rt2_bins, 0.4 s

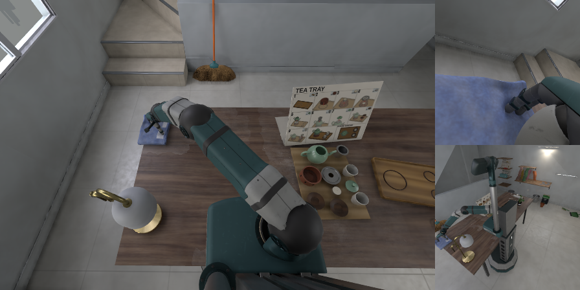R 595 504 25, -1 -1 -100, 74 67 -2, 94, tips 16 -7 123, 21 97 126, 4 107 125. Base. Head 0 60. Camera 6 172 848, 50 0 -87, 0 -100 0

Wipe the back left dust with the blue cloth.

0 127 128 128 128 128 128 13 128 128 128 128 127 128 128 127 129 128 128 128 128 128
